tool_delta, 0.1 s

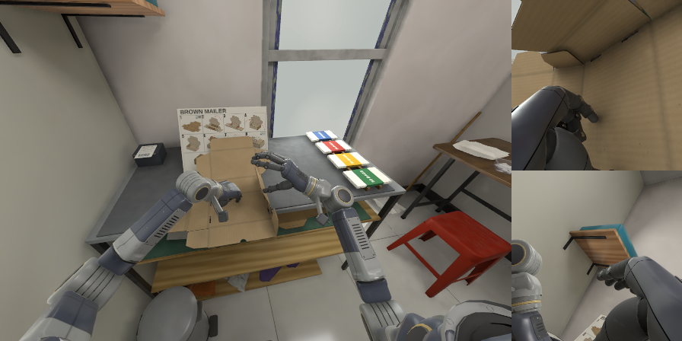R 16 338 403, -90 31 29, -30 -95 10, 96, tips 15 -12 123, 21 104 125, 4 106 126, -12 107 122, -28 103 103. L -103 510 436, -18 96 23, -77 1 -64, 43, tips 14 -6 124, 15 -85 126, 6 -44 74, -10 -40 66, -21 -39 60. Base. Camera 1353, 0 62 79, 100 0 0

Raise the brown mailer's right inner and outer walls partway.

R503499509500500500500t501501500i500501500m500499500r500500500l499502499 L502502511499501500509t503508499i501497500m500500501r500500500l500499500 B500500500
